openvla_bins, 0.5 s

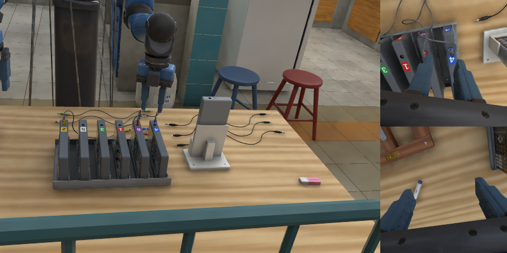R -475 -102 950, -15 86 48, 98 8 16, 94. L -105 -58 1162, -14 86 49, 98 18 -3, 34. Camera 685, 14 -86 -48

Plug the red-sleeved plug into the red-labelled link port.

128 128 128 128 128 128 255 101 130 121 128 128 128 93
